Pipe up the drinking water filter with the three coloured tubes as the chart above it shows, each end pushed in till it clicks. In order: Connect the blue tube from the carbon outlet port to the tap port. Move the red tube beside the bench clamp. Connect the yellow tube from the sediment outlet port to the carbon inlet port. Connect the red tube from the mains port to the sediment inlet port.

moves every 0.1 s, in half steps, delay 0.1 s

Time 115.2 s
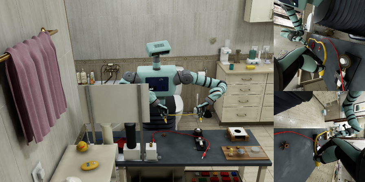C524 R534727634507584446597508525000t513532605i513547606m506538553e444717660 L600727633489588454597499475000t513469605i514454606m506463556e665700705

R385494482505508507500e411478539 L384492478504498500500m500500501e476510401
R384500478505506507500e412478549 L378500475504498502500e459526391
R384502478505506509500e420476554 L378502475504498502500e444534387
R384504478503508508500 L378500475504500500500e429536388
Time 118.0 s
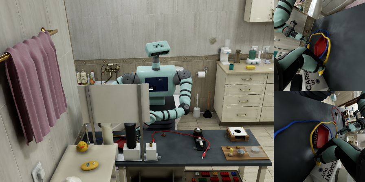C524 R433757613481589459597524506000t512531605i513547606m506537554e408713698 L487757609494594465598500482000t513469606i515454606m506463556e578719649

R506494503 L506498501
hold
R504496500
hold
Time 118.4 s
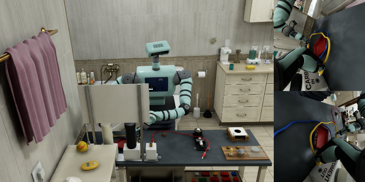C524 R434757613481589459597524506000t512531605i513547606m506537554e408713698 L487757609494593465598500482000t513468605i514453607m506463556e578719649

R502496502
R500496500 L504494500
R499498494 L507492493
R499500488 L508490485
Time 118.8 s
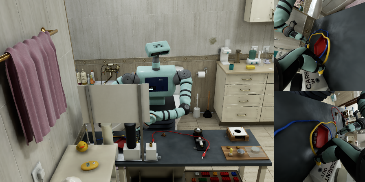C524 R434757612481589459597524506000t512531605i513547606m506537554e408713698 L488757609494593465598500482000t513468605i514453607m506463556e579719648

R499500486 L506492483
R499498488 L503494486
R501498490 L501496490
R501498490 L501498492
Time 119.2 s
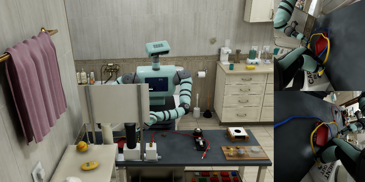C524 R433758609481589459597524506000t512531605i513547606m506537554e409713695 L488756605494594465598500482000t513468605i514453607m506463556e578718648

R501496492 L501498492
R503496494 L501498494
L498502498
L498504500
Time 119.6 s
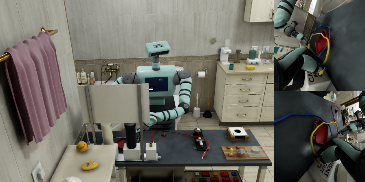C524 R433758607481589459597524506000t512531605i513547606m506537554e410713693 L488756603494594465598500482000t513468605i514453607m506463556e577717647

R502496502 L496508500t500491497i501512496
L496508500t500490497i501513496
hold
Lt501489497i502514496
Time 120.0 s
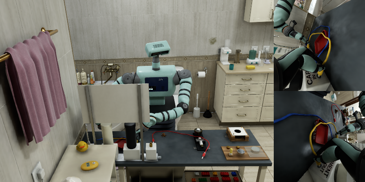C524 R433758607481589459597524506000t512531605i513547606m506537554e411713692 L486758603494594465598500482000t513469605i513454606m506463556e575717648

Lt501489497i502512496
hold
Lm500500501
hold
